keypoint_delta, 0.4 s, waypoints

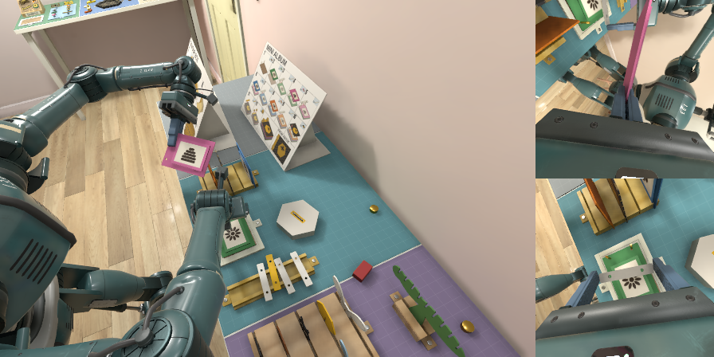R -156 630 430, -9 87 48, 98 0 18, 94. L -286 494 573, -17 51 -85, -21 -86 -47, 2. Base. Camera 711, -5 75 66, 100 7 0

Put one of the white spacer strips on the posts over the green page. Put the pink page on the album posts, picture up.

R507509526487500473466499515 L500501500502502501500494497 B501500500
